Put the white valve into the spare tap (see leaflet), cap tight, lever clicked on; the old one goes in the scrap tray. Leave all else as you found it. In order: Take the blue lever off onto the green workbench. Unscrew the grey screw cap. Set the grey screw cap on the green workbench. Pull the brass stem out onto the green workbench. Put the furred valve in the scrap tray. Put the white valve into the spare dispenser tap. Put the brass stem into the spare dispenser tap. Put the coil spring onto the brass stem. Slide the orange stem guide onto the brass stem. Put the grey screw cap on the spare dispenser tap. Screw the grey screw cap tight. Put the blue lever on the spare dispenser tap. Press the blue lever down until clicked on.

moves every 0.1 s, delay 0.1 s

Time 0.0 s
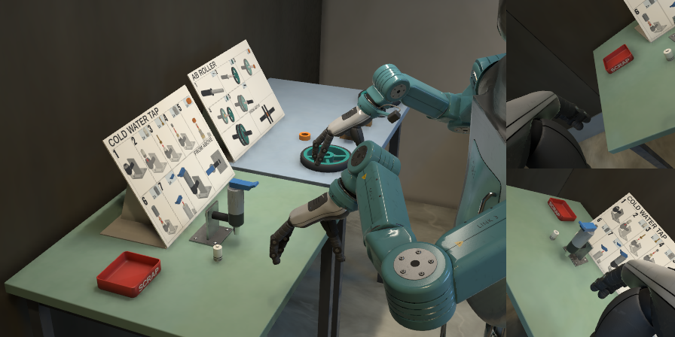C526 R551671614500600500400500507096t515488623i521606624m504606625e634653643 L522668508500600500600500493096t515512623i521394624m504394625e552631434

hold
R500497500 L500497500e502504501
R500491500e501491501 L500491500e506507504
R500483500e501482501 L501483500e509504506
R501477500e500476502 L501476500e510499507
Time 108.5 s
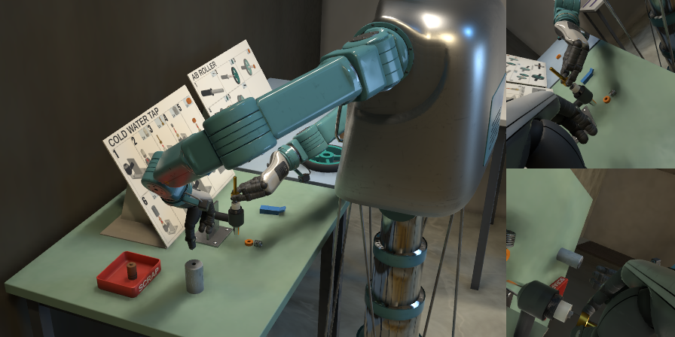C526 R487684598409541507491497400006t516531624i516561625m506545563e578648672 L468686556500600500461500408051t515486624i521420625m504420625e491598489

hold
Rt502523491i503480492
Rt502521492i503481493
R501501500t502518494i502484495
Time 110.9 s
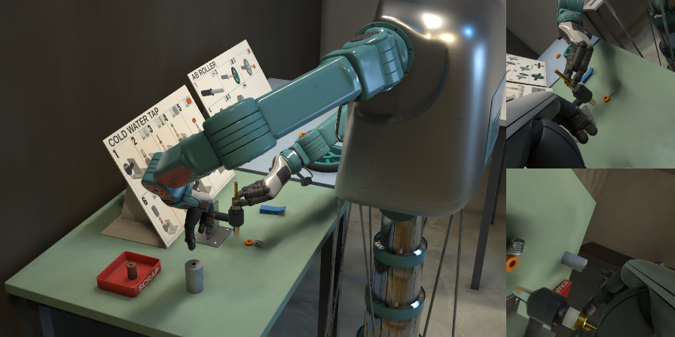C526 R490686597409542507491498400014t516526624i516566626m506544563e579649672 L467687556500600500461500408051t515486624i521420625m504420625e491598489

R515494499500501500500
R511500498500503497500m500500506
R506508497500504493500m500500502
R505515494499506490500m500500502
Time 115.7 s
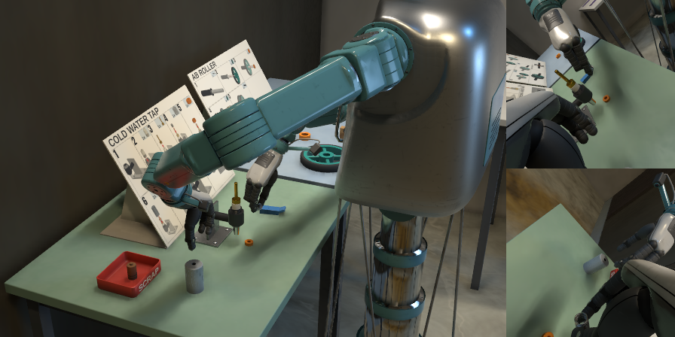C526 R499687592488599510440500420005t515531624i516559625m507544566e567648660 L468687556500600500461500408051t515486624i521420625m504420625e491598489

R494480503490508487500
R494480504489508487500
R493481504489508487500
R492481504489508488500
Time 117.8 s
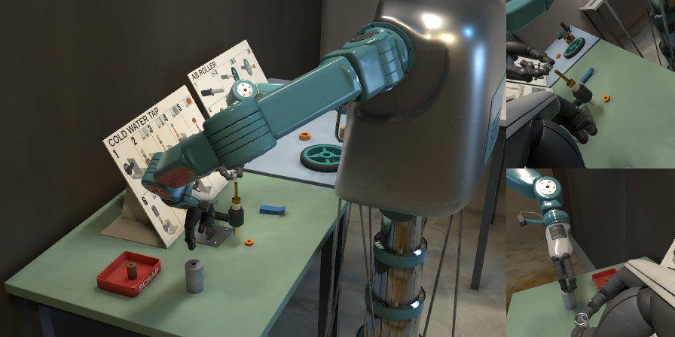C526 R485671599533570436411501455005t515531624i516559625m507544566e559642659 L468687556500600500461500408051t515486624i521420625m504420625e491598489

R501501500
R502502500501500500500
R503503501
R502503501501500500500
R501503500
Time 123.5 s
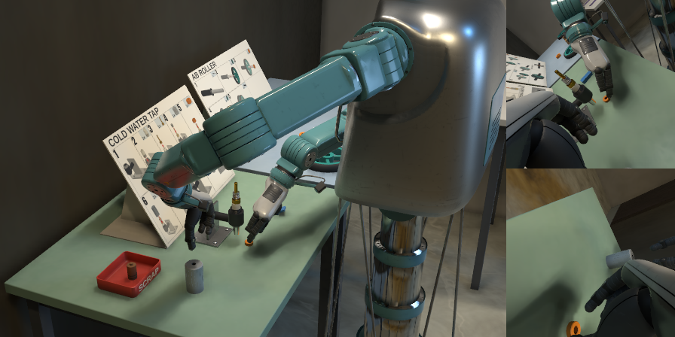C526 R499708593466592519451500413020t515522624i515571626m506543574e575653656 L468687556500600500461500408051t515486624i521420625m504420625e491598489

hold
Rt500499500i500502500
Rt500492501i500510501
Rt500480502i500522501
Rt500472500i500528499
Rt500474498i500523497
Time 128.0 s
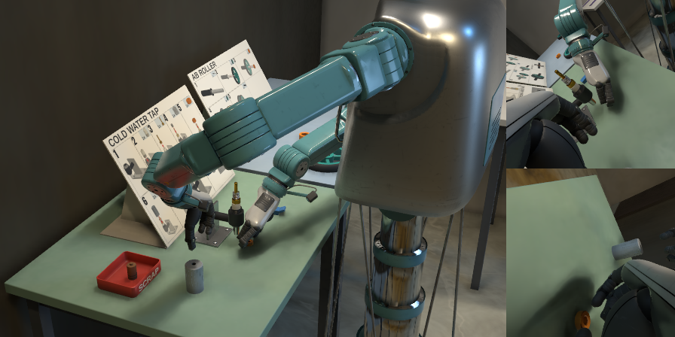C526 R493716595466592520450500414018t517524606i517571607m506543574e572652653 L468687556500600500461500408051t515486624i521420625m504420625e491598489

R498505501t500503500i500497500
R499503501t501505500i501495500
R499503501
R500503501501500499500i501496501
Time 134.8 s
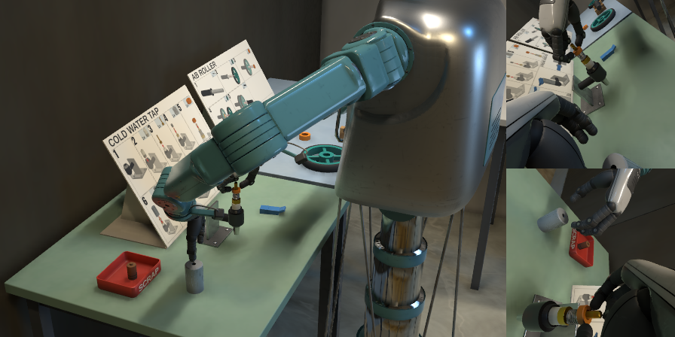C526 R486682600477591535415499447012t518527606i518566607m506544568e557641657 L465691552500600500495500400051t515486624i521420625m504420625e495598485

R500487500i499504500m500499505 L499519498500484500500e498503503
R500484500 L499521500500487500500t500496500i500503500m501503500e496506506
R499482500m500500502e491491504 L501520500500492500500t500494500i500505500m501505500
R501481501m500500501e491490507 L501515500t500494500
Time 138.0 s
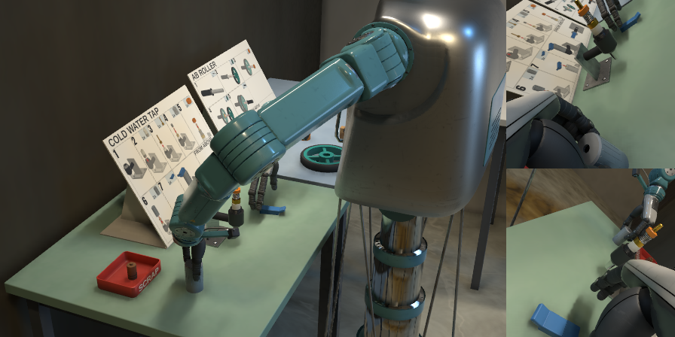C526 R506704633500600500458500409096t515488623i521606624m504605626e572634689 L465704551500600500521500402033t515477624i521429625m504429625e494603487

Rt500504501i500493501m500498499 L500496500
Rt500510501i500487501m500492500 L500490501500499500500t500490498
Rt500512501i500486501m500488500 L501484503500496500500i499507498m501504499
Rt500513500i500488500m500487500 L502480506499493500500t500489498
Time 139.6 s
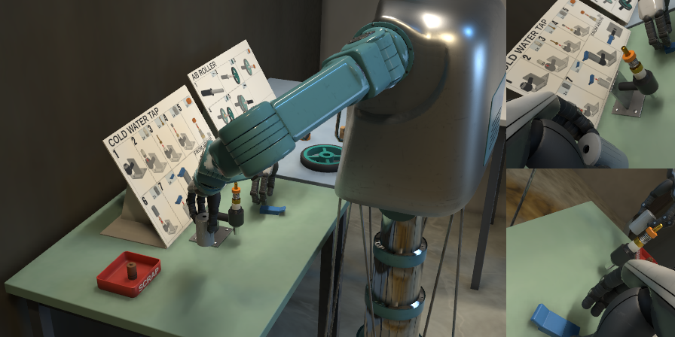C526 R506704633500600500458500409035t515522625i521572625m504573625e572634689 L472678567500600500554500416033t515477624i521429625m505429625e497598482

Rt500499500 L515467536500483500500
L516469537500484500500
L517471538500484500500e474511537
L517473538500484500500e472511546
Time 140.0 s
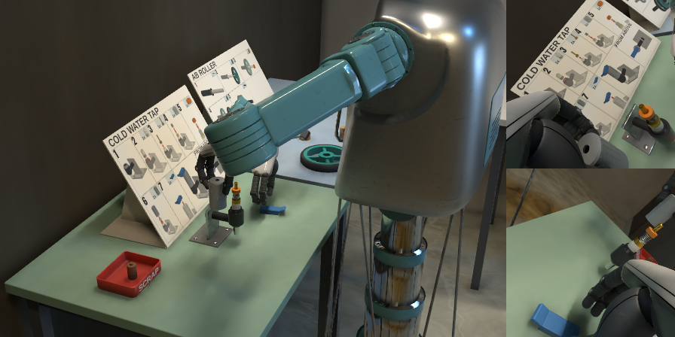C526 R506704633500600500458500409037t515521625i521573626m504572625e572634689 L480665583500600500573500432033t515477624i521429625m505429625e489602494

L516478536500484500500
L515486532500484500500
L511497524500484500500
L507506516499484500500e491510537
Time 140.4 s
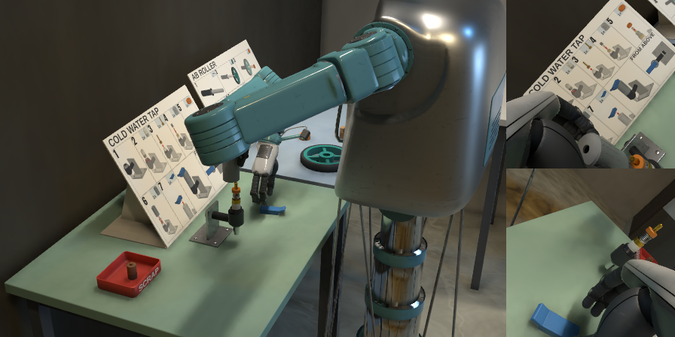C526 R506704633500600500458500409037t515521625i521573626m504572625e572634689 L486658595500600501586501448033t515477624i521429625m505429625e482607510

L503508507499486500500e495506526
L500506502500489500500
L500504500500494500500
R500500500
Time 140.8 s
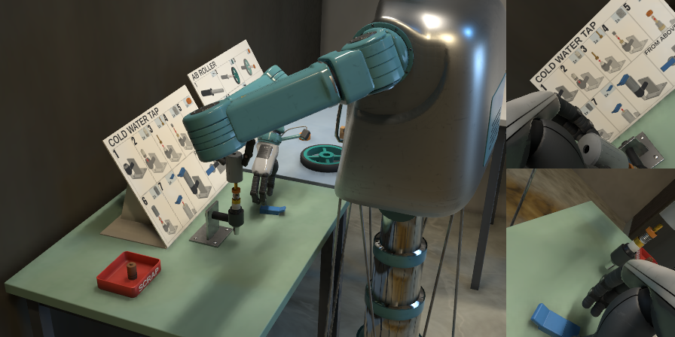C526 R506704633500600500458500409037t515521625i521573626m504572625e572634689 L487661598500600500594500466033t515477624i521429625m505429625e480611522

hold
L500500500500500500500
L500501499
L501504499
L501508499500498500500
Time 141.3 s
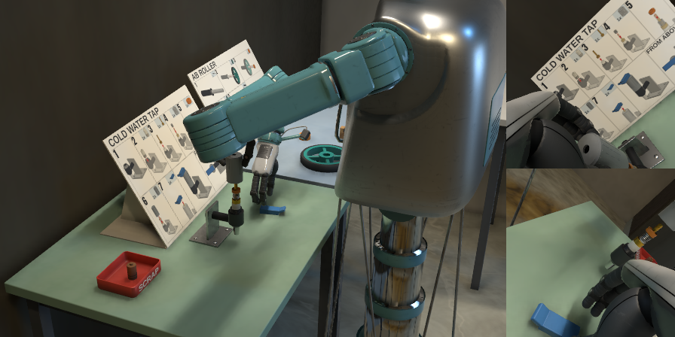C526 R506705633500600500458500409037t515521625i521573626m504572625e572634689 L487662598500600500594500466033t515477624i521429625m505429625e480611522

L501513500500491500500
L500516500500485500500
L500517501500482500500
L500517501500481500500
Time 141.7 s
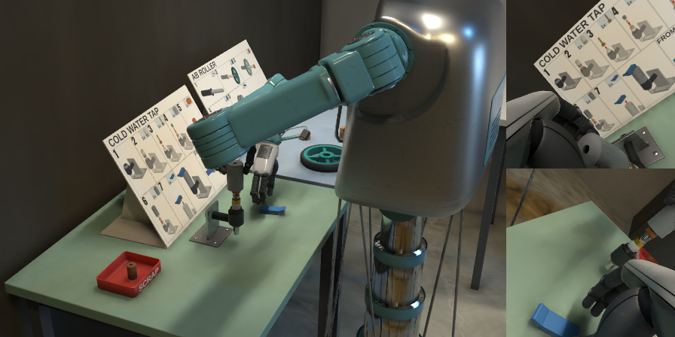C526 R506705633500600500458500409037t515521625i521573626m504572625e572634689 L487668598500600500599500484033t515477624i521429625m505429625e482618527

L500518500500481500500e506515517
Re498497501 L500518500500481500500e506514516
L500516500500482500500
L500514500500483500500
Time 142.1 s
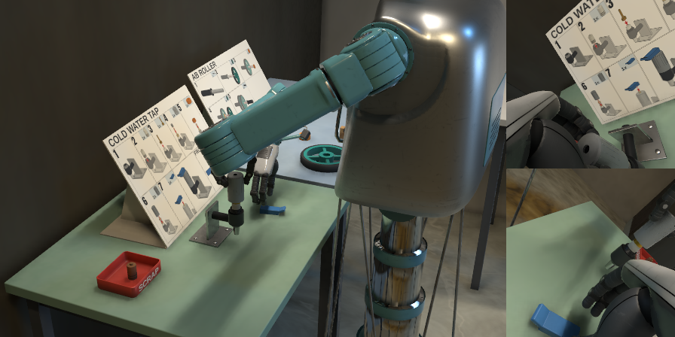C526 R506704633500600500458500409037t515521625i521573626m504572625e572634689 L487676598500600501599500512033t515477624i521429625m505429625e485624533

L500512500499490500500t502489498
L500510500
L500508500
L500506500
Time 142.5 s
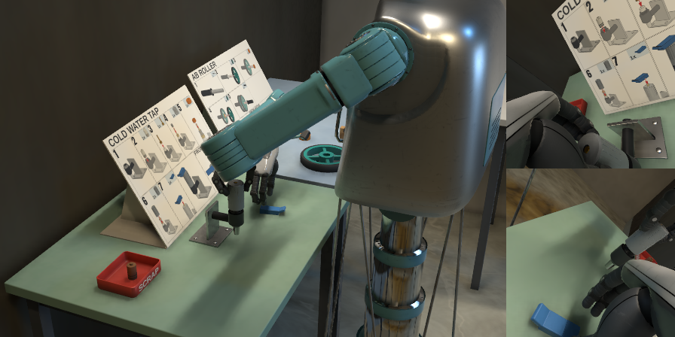C526 R506705633500600500458500409037t515521625i521573626m504572625e572634689 L487680598500600500598500521033t515477624i521429625m505429625e487627535

L500504500
L500503500
hold
hold
hold
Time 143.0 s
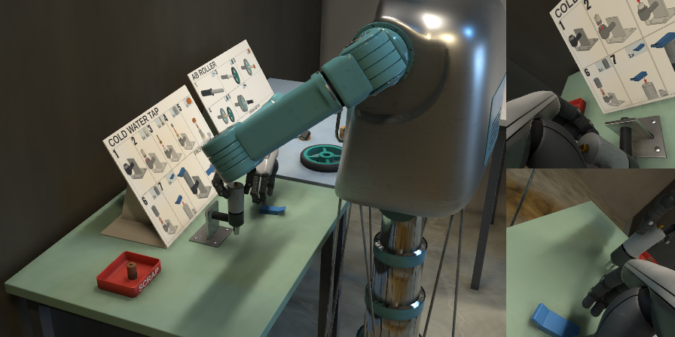C526 R506704633500600500458500409037t515521625i521573626m504572625e572634689 L487681598500600500598500521033t516477624i521429625m505429625e487628535

Le507510496
Le515519494
Le519523493
Le520522495
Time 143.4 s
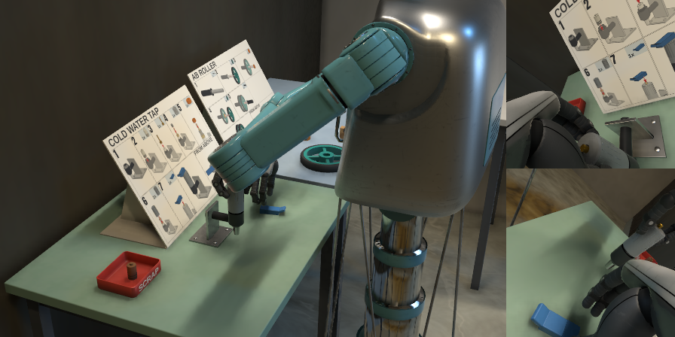C526 R506704633500600500458500409037t515521625i521573626m504572625e572633689 L487681598500600500598500521033t516477624i521429625m505429625e490631534

L500501500500501500500e520521495
L500501500500511500500e510509487
L500501500501526501500
L500501500501540501500
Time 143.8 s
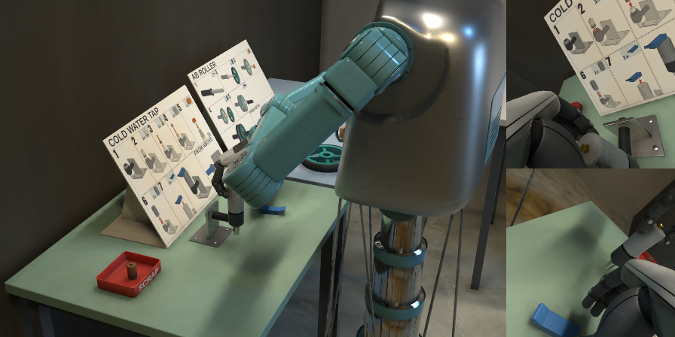C526 R506704633500600500458500409037t515521625i521573626m504572625e572633689 L487681598500600500600500503033t516477624i521429625m505429625e496637528

L500501500500549500500
L500501501500553500500e486466457
L500502501500554500500t499489498m500503500
L501501500500555499500
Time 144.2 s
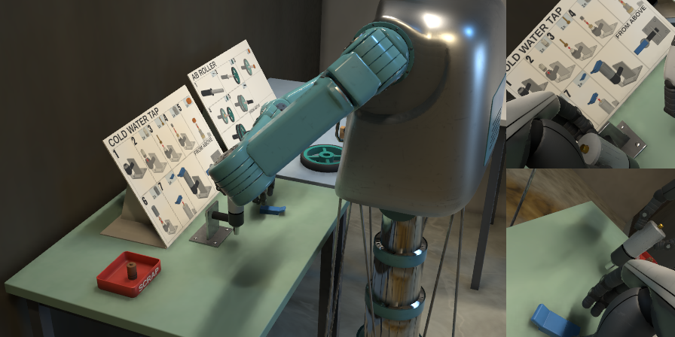C526 R506704633500600500458500409037t515521625i521573626m504572625e572633689 L487681598499600500582500443033t516477624i521430625m505429624e491628515

L501502500500555499500
L501502500501550499500e486464490
L500501500501543499500
L500501500501539499500
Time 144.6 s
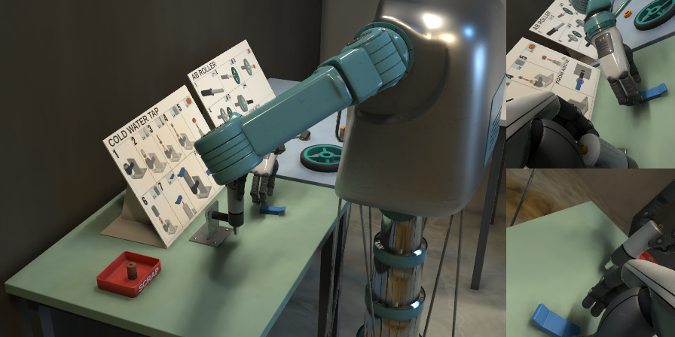C526 R506705633500600500458500409037t515521625i521573626m504572625e572633689 L488682598500600499520499402033t514477624i521430625m504429625e486613505

L500501500501537500500
L499501500500535500500
L499501501500534500500
L499501501500539500500e497512518
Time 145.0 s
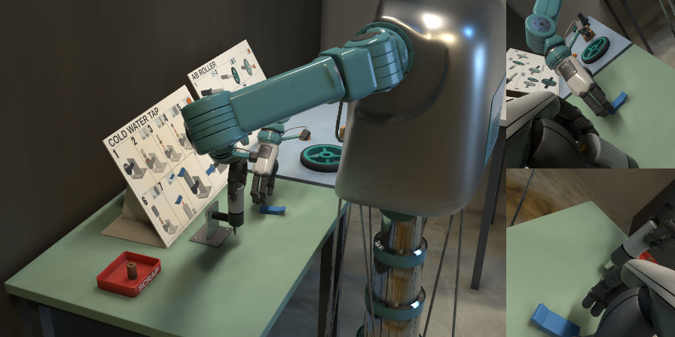C526 R506704633500600500458500409037t515521625i521573626m504572625e572634689 L487682598499600499468499405033t515477624i521430625m504429625e480602511

L500501501500545499500
L500501501500550499500
L500501501501553499500
L500501501501554500500e495504548
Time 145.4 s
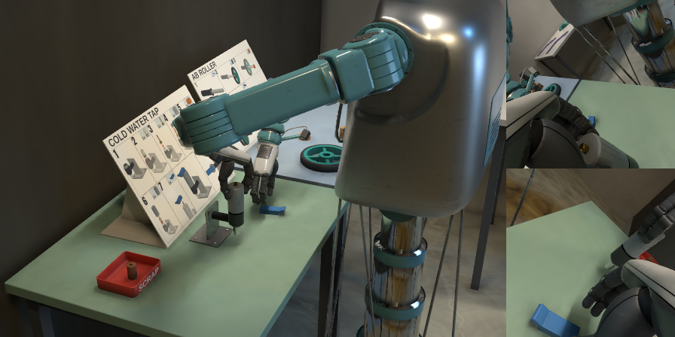C526 R506704633500600500458500409037t515521625i521573626m504572625e572634689 L487682597499600500416499445033t516477624i521430625m504430625e479607521

L501501501500555500500
L501501501499555500500
L500501500499555500500e502497547
L501501500500555500500e502490544
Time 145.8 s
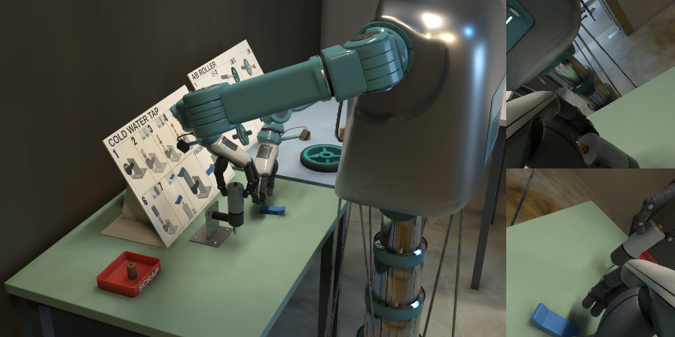C526 R506705633500600500458500409037t515521625i521573626m504572625e572633689 L487682597500600500402500521033t516478624i521430625m504430625e478608541

L501501500500555500500
L500501500499555500500
L500501500499555500500t498488497i500506499e505491527
L500501500499548500500
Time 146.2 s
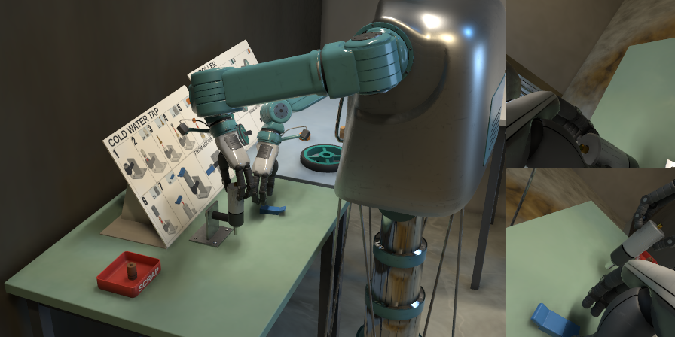C526 R506705633500600500458500409037t515521625i521573626m504572625e572634689 L486682597500600501447499585033t516478624i521430625m504430625e480605556

L501501500499538500500
L501501499500525500500t499495499i500503499m500501499
L501501499500513500500t501500500i499500500m500501500
L501501499500506500500t500501500i500499500m500499500
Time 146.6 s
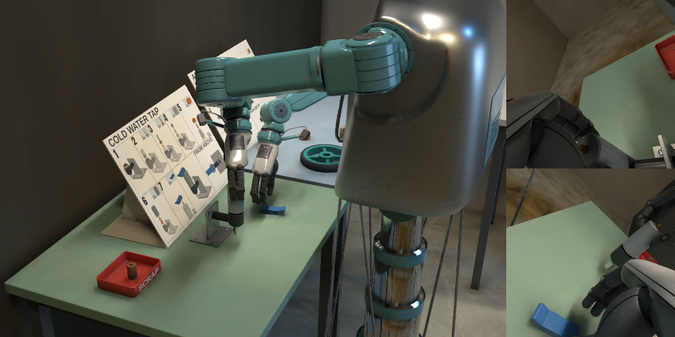C526 R506704633500600500458500409037t515521625i521573626m504572625e572634689 L486682598500600501494499600034t516479624i521430625m504430625e481602561

Lt500501500i500498500m500498500
Lt500502500i500497500m500497500
Lt500503500i500496500m500496500
Lt499507500i500493500m500493500
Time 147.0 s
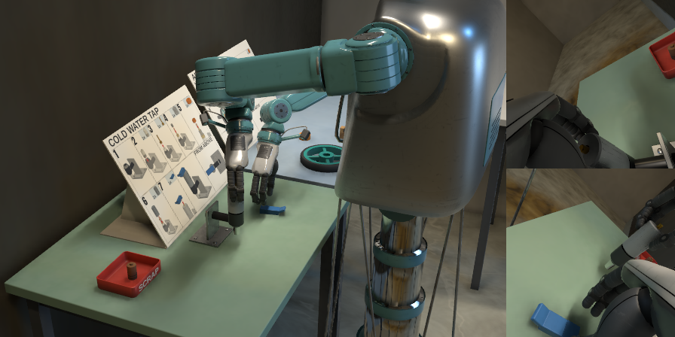C526 R506704633500600500458500409037t515521625i521573626m504572625e572634689 L487682597500600501496499600040t516481624i521426625m504427625e481602561

Lt499506500m500494500
Lt499504500
L499500500500498500500t500501500i500498501m500498500
L500500500500487500500
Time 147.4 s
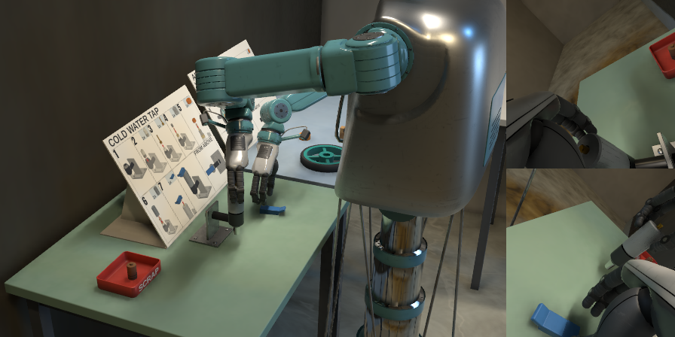C526 R506704633500600500458500409037t515521625i521573626m504572625e572634689 L487682597500600501495499600051t515487624i521421625m504421625e481602561

L500500500500472500500
L500500500500459500500e499507491
L501500500500451500500
L501500500500447500500
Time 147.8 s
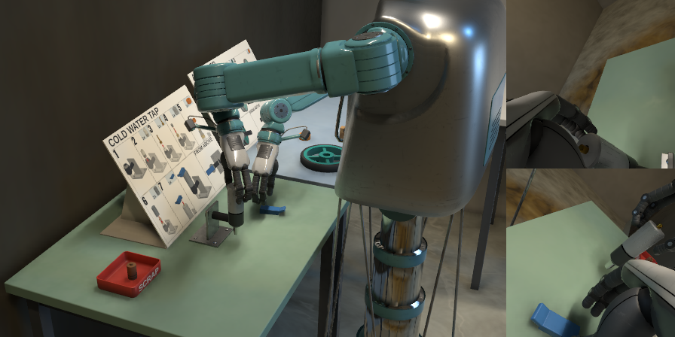C526 R506704633500600500458500409037t515521625i521573626m504572625e572633689 L487682597500600500451499587052t515487624i521420626m504420625e481604559

L501500499500446499500e494506470
L500499500500446499500
L500499500500447500500
L500500500501447500500e497501454
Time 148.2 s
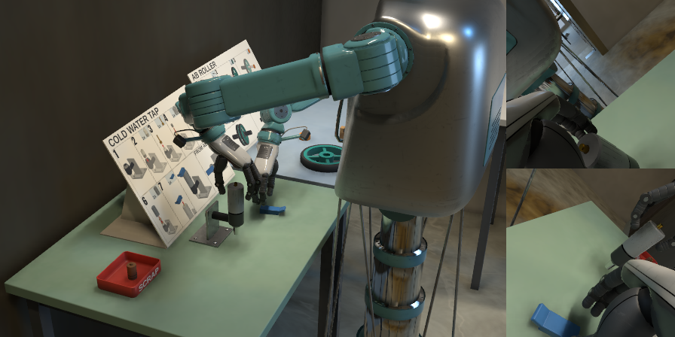C526 R506705633500600500458500409037t515521625i521573626m504572625e572634689 L487682597500600500403500526052t515487624i521420626m504420625e478607547

L500500500501446500500
L500500500501446500500
L501500501501447500500e505495454
L501500501501450500500
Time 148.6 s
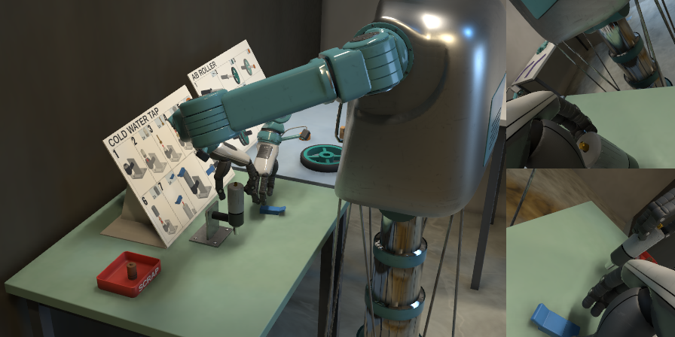C526 R506704633500600500458500409037t515521625i521573626m504572625e572634689 L487682598499600499420499441052t515487624i521420626m504420625e478606523

L500500500500453500500
L500500500501457500500
L501499501501462500500
L503499501501466499500e509507481
